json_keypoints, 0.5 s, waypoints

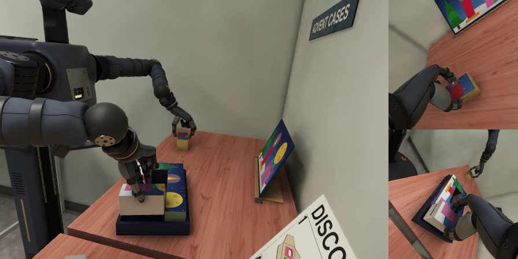R 452 -328 109, 30 6 -95, -17 99 1, 46, tips 15 15 125, 24 75 126, 6 75 125, -10 43 56, -22 41 51. L 473 221 60, 0 0 -100, -99 -12 0, 52, tips 15 -12 125, 23 -79 125, 6 -79 125, -10 -40 66, -21 -39 60. Base. Camera 600 -798 418, -7 95 -31, 99 10 7
{"right": {"points": [415.6, -335.5, 223.5, 457.1, -360.6, 109.0, 446.2, -295.9, 109.6], "thumb": [15.2, 14.7, 124.6], "index": [23.9, 75.3, 125.5], "middle": [6.1, 75.3, 125.2], "ring": [-9.9, 43.3, 55.8], "little": [-21.8, 41.4, 50.7]}, "left": {"points": [473.2, 220.9, 179.7, 437.3, 216.8, 59.7, 509.1, 225.7, 59.8], "thumb": [14.7, -11.9, 124.5], "index": [23.4, -79.2, 125.4], "middle": [6.2, -79.5, 125.4], "ring": [-9.8, -39.9, 65.8], "little": [-21.3, -38.8, 59.6]}, "base": [0.0, 0.0, 0.000]}

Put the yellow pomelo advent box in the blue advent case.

{"right": {"points": [416.3, -333.8, 208.3, 457.4, -350.4, 93.9, 448.9, -300.0, 95.0], "thumb": [14.2, 26.7, 122.6], "index": [22.9, 69.5, 125.1], "middle": [5.6, 69.5, 124.3], "ring": [-10.2, 42.7, 56.0], "little": [-20.7, 39.7, 52.2]}, "left": {"points": [472.8, 220.8, 177.8, 446.6, 217.9, 57.8, 499.3, 224.4, 57.9], "thumb": [15.7, -19.4, 123.6], "index": [23.7, -74.8, 124.5], "middle": [6.2, -74.8, 124.5], "ring": [-9.8, -39.9, 64.9], "little": [-20.7, -38.9, 59.0]}, "base": [0.4, 0.0, 0.000]}
